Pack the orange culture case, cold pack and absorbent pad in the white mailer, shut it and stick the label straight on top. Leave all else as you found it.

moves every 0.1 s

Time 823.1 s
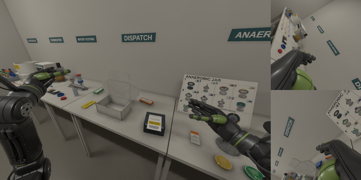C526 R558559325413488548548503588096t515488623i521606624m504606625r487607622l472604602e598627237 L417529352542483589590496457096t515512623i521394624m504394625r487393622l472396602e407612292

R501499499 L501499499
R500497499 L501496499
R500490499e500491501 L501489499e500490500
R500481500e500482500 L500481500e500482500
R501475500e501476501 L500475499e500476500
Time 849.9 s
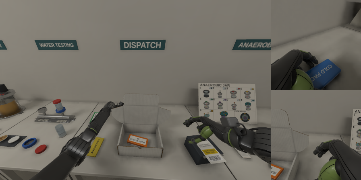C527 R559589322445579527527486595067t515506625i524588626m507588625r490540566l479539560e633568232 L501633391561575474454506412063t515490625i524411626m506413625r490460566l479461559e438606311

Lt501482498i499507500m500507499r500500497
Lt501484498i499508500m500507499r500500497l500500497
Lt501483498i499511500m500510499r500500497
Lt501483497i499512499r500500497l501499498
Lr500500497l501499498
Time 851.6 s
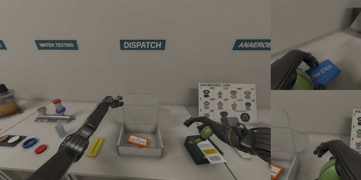C527 R559589322445579527527486595067t515506625i524588626m507588625r490540566l479539560e633568231 L499622391560575474454506412054t515484624i524416625m506415626r490457556l478458551e436603313

L499497498
hold
hold
hold
L496490498
L490480496
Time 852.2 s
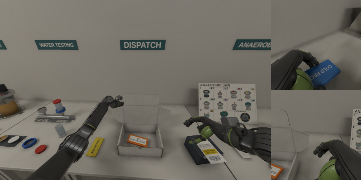C527 R559589322445579527527486595067t515506625i524588626m507588625r490540566l479539560e633568231 L499621391560575473454506412054t515484624i524416625m506415626r490457556l478458551e435603312

L478474491
L466475486499499499500
L456481482498498498500
L452488480498499498500e462503483
Re500497501 L450495480498499498500
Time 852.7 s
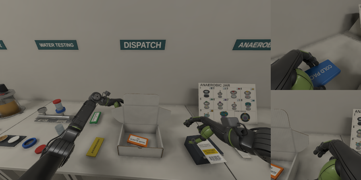C527 R559589322445579527527486595067t515506625i524588626m507588625r490540566l479539560e633568231 L480610384562574474456506411054t515484624i524416625m506415626r490457556l478458551e420603307

L450498479498499498500
L451500477498499498500
L453499475498499499500
L458499468498499500500
L466498462499499500500
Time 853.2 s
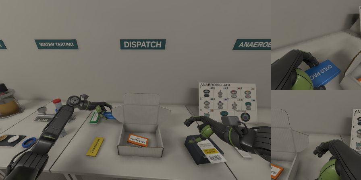C527 R559588322446580527527486595067t515506625i524588626m507588625r490540566l479539560e633567231 L455610371565571473458504409054t515484624i524416625m506415626r490457556l478458551e401604293

L486496456500499501500t500484497m501512497l500500499
L505493452500499503500
L523492454501500504500
L533492460502501504500
L540492464501500504500
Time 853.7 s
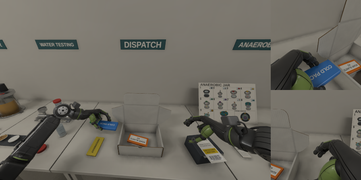C526 R559588322446580527527486595067t515506625i524588626m507588625r490540566l479539560e633567232 L459607348561575475459503409054t515485624i524417625m506415625r490456556l478458551e390606276

L543492467501499504500
L546493472502498503500
L548495477502497503500
L551497484501495503500e524510524
L553499492501492502500
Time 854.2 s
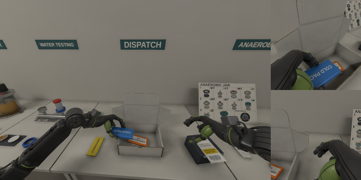C526 R559589322446580527527486595067t515506625i524588626m507588625r490540566l479539560e633567232 L483606334556580480464502407054t515485624i524417625m506415625r490456556l478458551e395608282

L553502502501490501500
L550507508501489501500
L544516511501489501500
L537525510501490500500
L523528506501493500500
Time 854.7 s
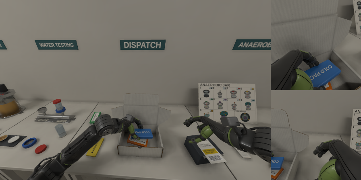C527 R559589322446580527527486595067t515506625i524588626m507588625r490540566l479539560e633567232 L509613338557582492482503402054t515485624i524417625m506415625r490456556l478458551e417618293

L509527502
L501522500
L499516499
L499511500
L499508500t501487499i499504500m500509498
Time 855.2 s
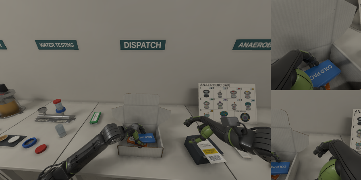C526 R559589322446580527527486595067t515506625i524588626m507588625r490540566l479539560e633567232 L512624339557582494485503401054t515485624i524417625m506415625r490456556l478458551e419623288

Lt500496500i500501500m500503500
Lt500501500i500499500m500499500
Lt500503500i500497500m500497500
Lt500504500i500495500m500496500
hold
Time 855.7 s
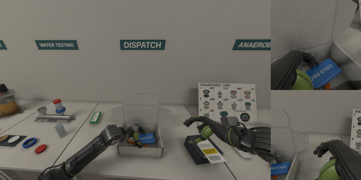C526 R559589322445579527527486595067t515506625i524588626m507588625r490540566l479539560e633567232 L512625339558582494485504401060t515488624i524414626m506412626r490456556l478458551e419623288

Lm500499500
Lt500504500m500502500r500501501l500500501
Lt500506500m500501500r500502503l500501503
L499496499r500504505l501503504
L499491499t500504500i500499500m500498500r500502506l501501504
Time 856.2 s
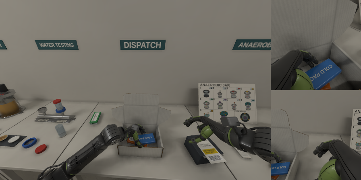C526 R559589322445579527527486595067t515506625i524588626m507588625r490540566l479539560e633567232 L511624339557582494485503401068t515494624i524411625m506412626r490460560l478461554e419623288

L498481500t500503500l501500502
L496472500i500498500m500498500r500500502l500500502
L493463499r500500502
L491460499t500501500r500500502l500500502
L492466500r500500502
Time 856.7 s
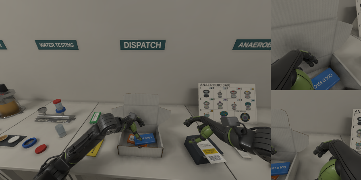C526 R559589322445579527527486595067t515506625i524588626m507588625r490540566l479539560e633567232 L509608339557582494485504401072t515497624i524409625m506410626r490460564l478461557e420617295

L494477500r500500502l501500502
L497488499
hold
Ll500500501
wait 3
R500499499 L501499500 B500500501
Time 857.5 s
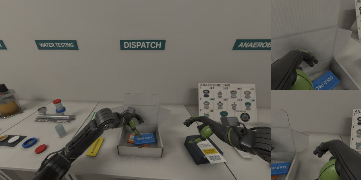C526 R559589322445579527527486595067t515506625i524588626m507588625r490540566l479539560e633567232 L508603339557582494485504401073t515497624i524409625m506410626r490460566l478461559e420615298

R502499499 L503499501 B499500503
R505499499500501500500 L505499501500501500500 B498500506
R507499498500502500500 L508499502500502500500 B496499510
R508499497500503500500 L511499503500503500500 B495499513
R510498497500503500500 L514499503500503500500 B495499516
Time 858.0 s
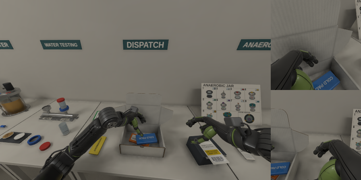C527 R562589321446580528529486595067t515506625i524588626m507588625r490540566l479539560e633567229 L511604341557582492482503402073t515497624i524409625m506410626r490460566l478461559e423614300

R513498497500504500500 L515499504500504500500 B494499518
R514499497500504500500 L516499505500504500500 B493499520
R514499496500504500500 L518499504500504500500 B493499522
R514499495500504500500 L518498503500504499500 B493498522
R515499496500505500500 L519499504500504499500 B492498522
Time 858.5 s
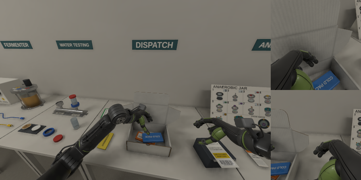C526 R570589320448579532536487592067t515506625i524588626m507588625r490540566l479539560e634566223 L521603343556582488474503403073t515497624i524409625m506410626r490460566l478461559e431614304

R515499495500505500500 L519499504500504500500 B492499522
R514499495500504500500 L517499503501504500500 B493499521
R512499496500504500500 L515499503500504500500 B494499519
R511499496500503500500 L514499502500504500500 B494499517
R509499496500503499500 L512499502 B495499515
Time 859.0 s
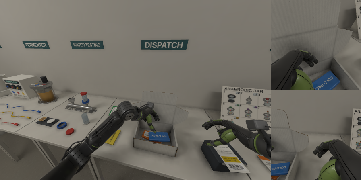C526 R578589319450579536543487589067t515506625i524588626m507588625r490540566l479539560e634565216 L530604345555582483467503406073t515497624i524409625m506410626r490460566l478461559e439612307

R507499496 L509499501500502499500 B496499513
R504499497500502500500 L507498500 B497499509
R502499499 L504499500500501500500 B498500505
hold
R499498499
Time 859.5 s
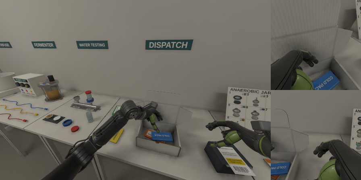C526 R581589318452579537546487588067t515506625i524588626m507588625r490540566l479539560e634565214 L534603345555582482465503406073t515497624i524409625m506410626r490460566l478461559e441611308

hold
hold
R496494503i500501500 L495490499m500499500
R491488508500499498500t500504500i500498500m500497500r500500499l500500499 L488482499500498499500t500501500i499499500
R486482513501498497500t500501500m500498500r500499500l500501500 L473483499501495498500
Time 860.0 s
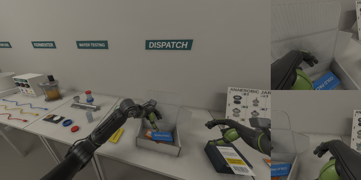C526 R579587319452580537545486588066t515507625i524588626m507588625r490540566l479539560e634565217 L532600345555581483466503406073t515497624i524409626m506409626r490460566l478461559e440610309

R483477518501497497500t500505500m500497500r500500499l500500499 L457490498501493497500i500499500m500499500
R481472521501497496500t500501500i500498500r500500501l500500501 L448500498501491497500
R480469522501497496500t500505500m500497500r500501500l500500499 L447509498501491497500t500501500i500499500
R480468523501497496500t500501500i500497500r500500501l500500501 L448515498501491497500
R481468523501497496500t500504500i500498500m500497500r500500499l500500499 L448517499501491496500m500499500
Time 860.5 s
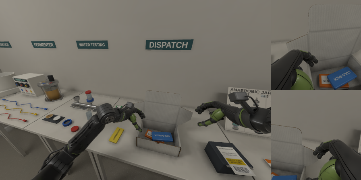C527 R570573330456582535539482590057t515511625i524585626m506583625r490541566l479539559e632562237 L507601345562579494482507402076t515499624i524408626m506408626r490460566l478461559e420615298

R483468521501497496500t500501500i500496500r499500500l500500501e488485535 L449517501501489496500
R485469520501497497500t500504500i500498500m500497500l500500499e488482529 L450516503501486497500
R488472518500497497500t500502500i500496500m500497500r500500501l501500500e488483525 L455513506502484497500
R490474517500497498500t500504500i500498500r501500500e487487524 L461510509502483497500
R490479518500497498500i500496500m500497500 L469507512502483497500
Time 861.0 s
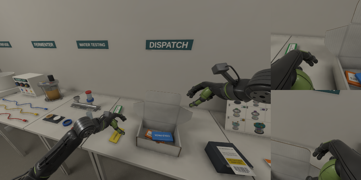C526 R563557341459585533532480592049t515515625i524580626m506579625r490540566l479539559e625554253 L482609349566574513509510401076t515499624i524408626m506407626r490460566l478461559e402618278

R488484519500498498500t500505499m500497499r500500499 L477504514502482497500t500501500i500499500m500499500
R485489521500498498500t500503500i500495500m500496500r499500500 L483500515501482497500
R483494522500498498500t500504500i500497500m500497500 L487498516501482497500
R482499523500498498500t500502500i500496499m500496500 L491497517501482498500
R482502521500498498500t500504499i500497499 L495496516501481498500
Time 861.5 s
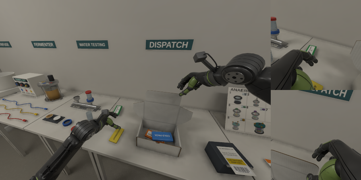C527 R555553353460587530527480594039t515521624i524574625m506574625r490540566l479539559e616550266 L473610359562570536541510409078t514500624i524407626m506407626r490460566l478461559e408624275

R486503516t500501500i500498500 L497495514501481499500
R491503510501499499500t500505499i500498500m500498499 L498495511501482499500
R496501504t500498500i500501500m500500501 L499496507500482500500
R499500500500500500500t500504500i500498500m500497500r500500499 L499499502499481500500t501501500i500499500m500499500
Rt499498501i500500501m500500501r500500501 L499501496498481501500
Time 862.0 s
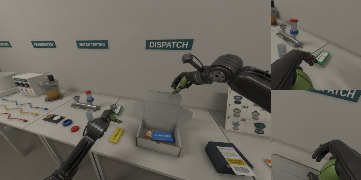C527 R550554358461587530526479594034t515523624i524572625m506572625r490540566l479539559e612550270 L471608365547569555570509429078t515500624i524407626m506406626r490460566l478461559e422628281

L499503490497482502500e522503508
Ri500501500m500501500 L499505484496483502500t500501500e519502506
L499507478496483503500e521505502
R500499498t500499500 L500509471495483503500e526509496
L500511467494484504500i500499500e534514487
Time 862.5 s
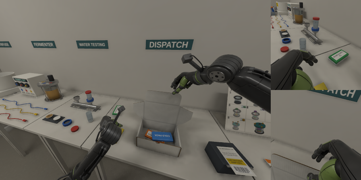C527 R550555358461587530526479594035t515522625i524572625m506572625r490540567l479539559e612550270 L469612356524575562589509455080t515501624i524406626m506406626r490460566l478461559e434631283

L500510471494488504500e539516479
L501507479495492503500e535513478
L500504488e521507486
hold
hold
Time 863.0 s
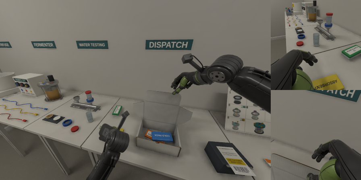C527 R550555358461587530526479594035t515522625i524572625m506572625r490540567l479539559e612550270 L469616346513580559594510466081t515501624i524405626m506406626r490460566l478461559e448637275

hold
hold
hold
L501507504
L503516510500499500500
